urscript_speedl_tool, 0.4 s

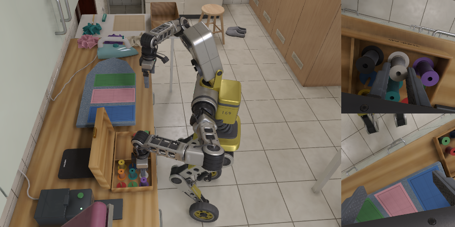R -81 868 1128, 0 100 0, -18 0 -98, 110. L -96 1079 729, 0 100 0, 8 0 -100, 27. Base. Camera 1128, 2 70 71, 100 -3 0

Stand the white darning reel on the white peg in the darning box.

speedl(in_tool([0.000, 0.000, 0.000, 0.00, 0.00, 0.00]), a=5) # right
rq_move(0) # right
speedl(in_tool([0.000, 0.000, 0.004, 0.00, 0.00, 0.00]), a=5) # left
rq_move(163) # left
set_base([0.000, 0.000, 0.000])
